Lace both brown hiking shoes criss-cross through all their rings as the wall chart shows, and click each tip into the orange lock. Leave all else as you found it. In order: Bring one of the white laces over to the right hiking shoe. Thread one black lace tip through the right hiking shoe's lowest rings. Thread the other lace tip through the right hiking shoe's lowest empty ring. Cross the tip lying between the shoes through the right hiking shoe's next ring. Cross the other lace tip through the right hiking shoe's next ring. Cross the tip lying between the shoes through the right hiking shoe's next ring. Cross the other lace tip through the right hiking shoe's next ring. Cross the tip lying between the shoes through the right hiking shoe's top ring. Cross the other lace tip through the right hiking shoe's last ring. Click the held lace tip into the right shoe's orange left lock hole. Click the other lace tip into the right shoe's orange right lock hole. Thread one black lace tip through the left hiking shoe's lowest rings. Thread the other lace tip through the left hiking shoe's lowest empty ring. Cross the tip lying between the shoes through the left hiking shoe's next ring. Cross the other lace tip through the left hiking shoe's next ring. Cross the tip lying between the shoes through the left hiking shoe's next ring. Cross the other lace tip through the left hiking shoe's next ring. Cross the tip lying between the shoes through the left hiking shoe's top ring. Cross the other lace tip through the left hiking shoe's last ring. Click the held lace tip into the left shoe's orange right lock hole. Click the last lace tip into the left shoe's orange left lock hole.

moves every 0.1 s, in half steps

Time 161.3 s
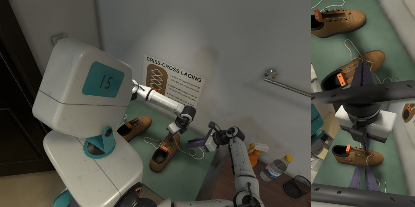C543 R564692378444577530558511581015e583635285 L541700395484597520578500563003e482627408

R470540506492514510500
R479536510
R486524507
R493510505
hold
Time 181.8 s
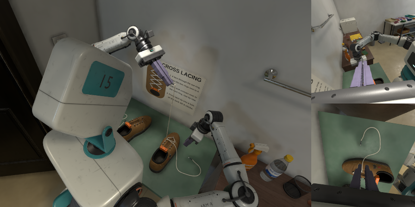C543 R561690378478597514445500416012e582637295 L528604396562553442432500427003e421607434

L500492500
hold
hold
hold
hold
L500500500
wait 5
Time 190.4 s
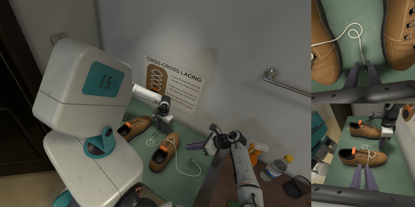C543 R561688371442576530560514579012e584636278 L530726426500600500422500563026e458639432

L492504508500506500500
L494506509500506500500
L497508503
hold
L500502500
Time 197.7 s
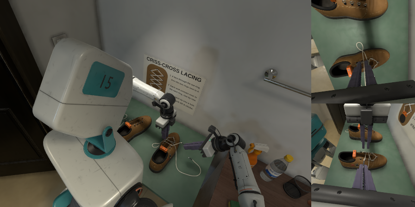C543 R558682371443573538563510577003e583636273 L532694392511599494558499581012e461625429

R474356507517510508500e492460470 L436462547484494480500
R472352508519510508500 L448470540487494485500
R472350508520510511500 L466482525492496492500
R474354509520510511500 L483492513495498497500
R476354509520510511500
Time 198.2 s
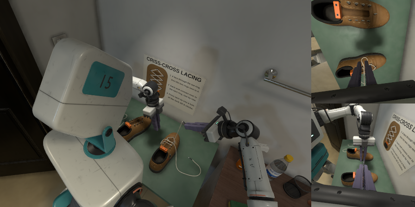C543 R550642373442560555570502571003e581627266 L522689400522597486555500584012e438627439

R476366507516508510500
R478392505512506509500
R485422505
R491454504
R497478503502500500500
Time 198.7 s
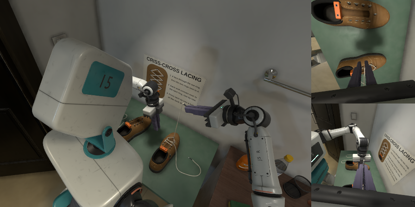C543 R546619374442553562573500568003e580620267 L522689400521597486555500583012e438627439

R500494500 L500500500
hold
hold
hold
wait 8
R513506487500500500508e497498487 L500500502496488501500
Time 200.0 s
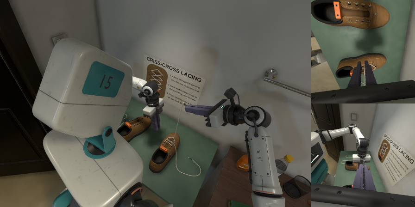C543 R546618374442553562573500568003e580620267 L522689400521597486555500583012e438627439

R529514470 L502498502489470502500
R553524446500500500500 L503498503478446505500
R571540429498500498500 L503496505469426510500
R568558431493498492500 L500498508464414513500e474498505
R553576446487496483500 L500498508464410515500
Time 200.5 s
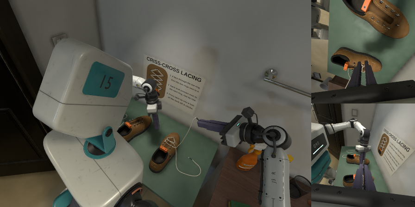C543 R561628359443555561573499569004e578626255 L522688401525594477502523597012e434628440

R525602479478492469500 L498498508462410516500
R502626509470490459500 L497500505459410520500
R489638524463488453500 L494502507458412524500
R486638526464486451500e511476562 L493502505458414524500
R483634521465486453500 L491502502455414527500
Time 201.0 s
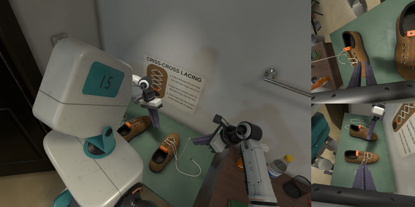C543 R562662360465586536563494577004e580625264 L521688403532589466426546550012e426629441

R481626512466486458500 L492500500455416529500
R477616493471486465500 L492502498454418531500e475498501
R473602472477488473500 L493502496454420533500e478494499
R471590455484490480500 L491500494451422536500
R472584449485490484500 L492498492451422538500
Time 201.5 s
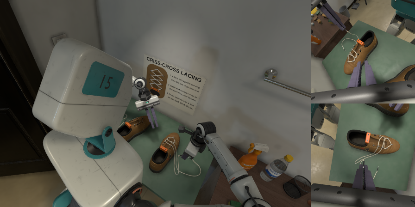C543 R555692356491599510552496586004e582624277 L519689402537581454409521464012e419629441

R487584454487490487500 L493498492451424538500
R508584463490490490500 L494498490453432539500
R535582471493492494500e504526491 L495498493462448533500
R554580477495492497500 L497498495473464521500
R560570480498494498500 L498498498485482511500
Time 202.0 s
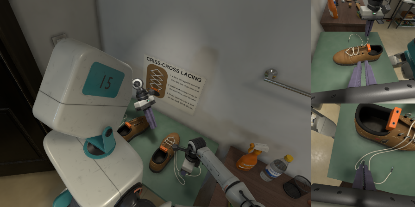C543 R559713347499600501545500590004e583631277 L517688400541574447442476422012e415630441

R555558481500496498500
R551544481500498498500 L500500500500500500500
R545530479
R541516482
R537510481
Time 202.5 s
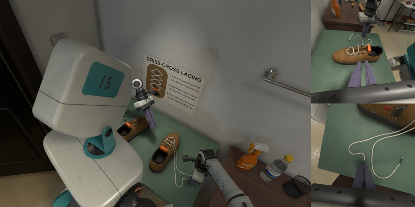C543 R573726342500600500542500591005e583637270 L517688400542573446447471420012e415630441

R527506488500500500508
R516502493500500500522
R509500498
hold
hold
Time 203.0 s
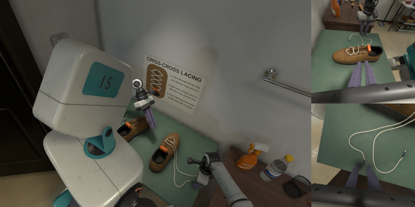C543 R578727339500600500542500591027e583638268 L517688400541573446447471420012e415630441

R500498500
R498488502500496500500
R497478503500488500500
R496474509500466500500e500486508
R494474517500442500500e501480515
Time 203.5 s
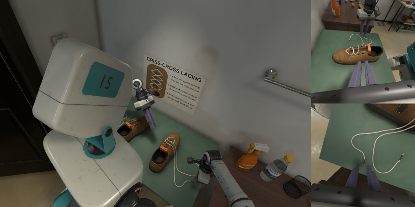C543 R578723340500600500530500595027e583636268 L517688400541573446447471420012e415629441

R493482523500422500500
R492492527500410500500
R494498527500406500500
R498498528500404500500
R499498531500404500500
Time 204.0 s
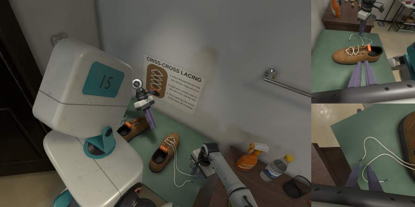C543 R576721347500600500449500586027e583635275 L517688400541573446447471420012e415630441

R501498533500406500500e501496533
R505498534502406500500e499494531
R506498536502404500500
R506498538500404500500
R507498542500406500500
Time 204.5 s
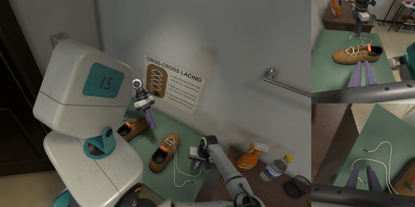C543 R577720357500600500401500512027e583635285 L517688400541573446447471420012e415630441

R507500544500406500500 L500500500
R506500546502404500500e495500542
R504500546502406500500
R502502546500412498500
R502512537500432498500
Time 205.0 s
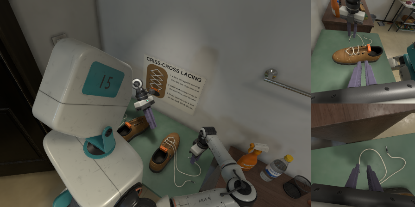C543 R578720370500600499428500431027e582636297 L517688400541573446447471420012e415629441

R503520525502454500500
R501522513502476500500
R501516504
R500510500
hold
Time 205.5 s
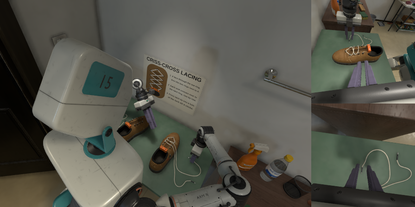C543 R579724373500600500444500417027e581639300 L517688400541573446447471420012e415629441

R500500500
hold
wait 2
R502508500
R505514503
R503516503
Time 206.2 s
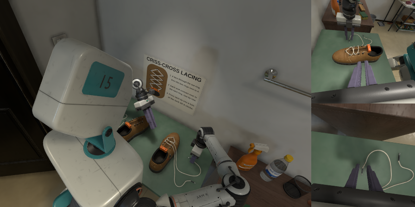C543 R579727374500600500444500417027e581640301 L517688400541573446447471420012e415629441

R502512502
hold
hold
R500502500500500500474
hold
hold
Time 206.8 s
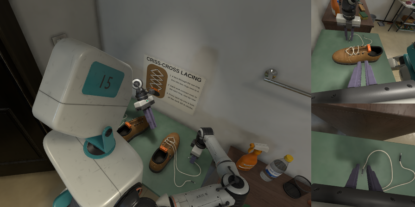C543 R579728374500600500444500417015e581641301 L517688400541573446447471420012e415629441

hold
hold
hold
hold
hold
R500484500500498500500 L505508497
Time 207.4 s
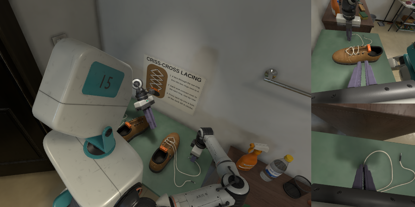C543 R579727374500600500444500417004e581641301 L517688400542573446447471420012e415629441

R500464500498496498500 L510518494
R495430505499490496500 L517530489
R484406509497484495500 L522540484
R468398514495480493500 L519536486
R453406520495476493500e481442529 L512524490
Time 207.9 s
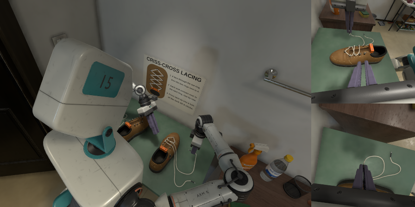C543 R576708376504600499454501411004e580631302 L522696397541573446447471420012e420632442

R430430528495476493500e476452542 L505512497
R414456530494478490500
R409482531494482489500
R412498528494486489500
R426504521495492487500
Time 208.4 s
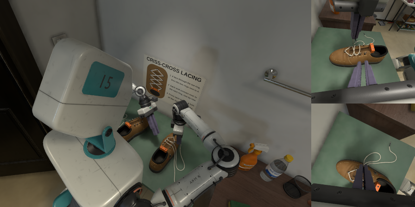C543 R551697384516599495473500404004e571622317 L522697397541573446447471420012e421633442

R443506516495498485500
R463506510497500487500
R478504507500500492500
hold
R498500502500500500500
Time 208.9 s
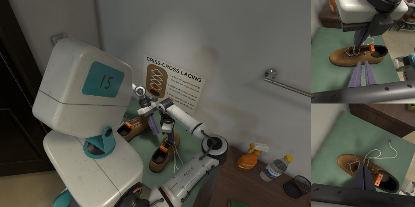C543 R544698386525597493473500404004e564621327 L522697396541573446447471420012e421633442

hold
hold
R498506500498498498500
R496512499499498496500 L502500500
R492516500500502498500 L502502498
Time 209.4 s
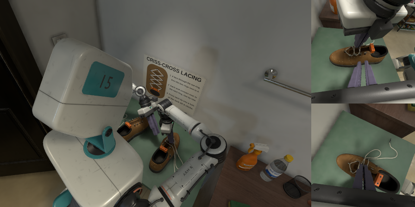C543 R543700386527596493473500404004e564621328 L522697397541573446447471420012e421633442

R490518500502506502500 L505506495
R488514499502512509500 L512512492
R488510499504516517500 L517518489500498500500
R487508501509522523500 L517520487
R485508501511526523500 L517520487
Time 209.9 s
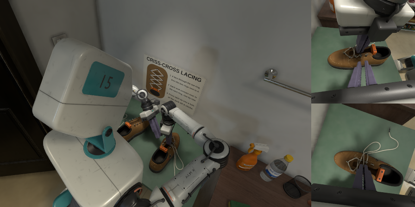C543 R540703386512599495459500409004e567625326 L526701394542573446447471420012e425634442

R485506501512528521500 L517518489
R487504501510524519500 L517516487
R492504500505516513500 L517512489
L517508489
L514506493
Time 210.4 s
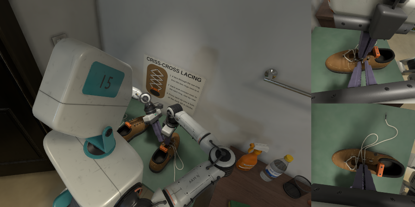C543 R538704387500600500445500416004e571628320 L531705391542573446448471420012e431635441

R500500500500500500500 L510504494
L505502497
hold
hold
L500500500500500502488
hold
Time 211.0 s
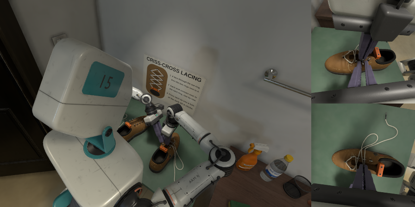C543 R538704387500600500445500416004e571628320 L532705390541573446448471420012e433635441

L500500500500500500500
hold
L500500500
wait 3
R500500500500500500510
R500500500500500500505
L498500502
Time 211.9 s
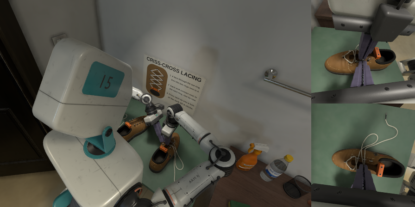C543 R538704387500600500445500416003e571628320 L532705390541573446448471420003e433635441

L493500505
R500500500500500500509 L483500511
R498502498 L469500518
R500496498 L460496524
R500490498 L455490529
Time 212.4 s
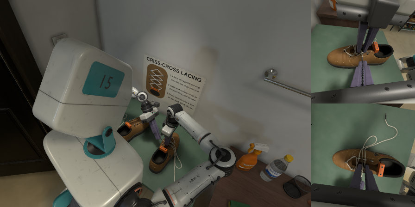C543 R538704386500600500445500416012e571628320 L524705395542573446448471420003e426636442

R508480493502500502500 L460470526
R521470486503500505500 L469442522500502498500
R538462476506500510500 L481410510501504494500
R557460465511500517500e537494414 L496384499501504488500
R567460457514500521500 L508366490500506482500
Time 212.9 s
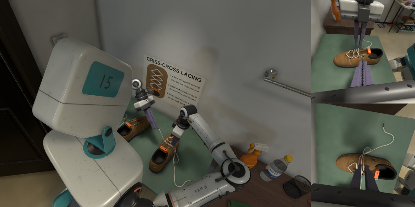C543 R548694380490599507445500416012e577626307 L519682398546571446444476421003e414630441

R567462457514500521500 L516356485501508476500e481464492
R553470464510500519500 L516354483502510474500e488464491
R534482477506500511500 L516352483500508473500e494466490
R517492489503500505500 L518352483500508473500
R507498497 L518354482502508474500
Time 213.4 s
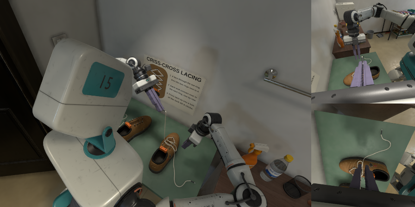C543 R558689373478597514445500416012e582629289 L523645394556560443435490425003e411620438

L518370483503504478500
L513392487501502484500
R500500500 L510420490500502490500
L505454495
L502480498
